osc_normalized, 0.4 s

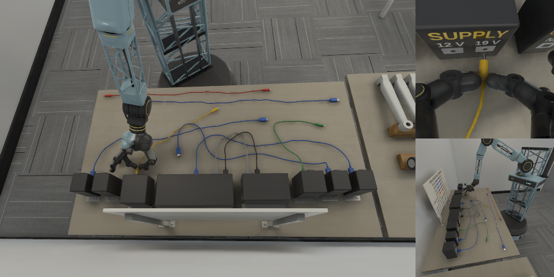R 581 -552 41, 42 -50 -76, -66 -74 12, 4, tips 0 -16 159, 30 92 178, 0 11 161, -30 92 177. Base. Camera 992 -383 976, -36 14 -92, 53 85 -7

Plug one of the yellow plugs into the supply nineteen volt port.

[0.007, -0.013, 0.007, -0.012, -0.009, 0.014, 1.00, 0.000, 0.000, 0.000, 0.000, 0.010, -0.003, 0.000, 0.000, 0.000, 0.000, 0.008, -0.006, 0.000, 0.000, 0.000]
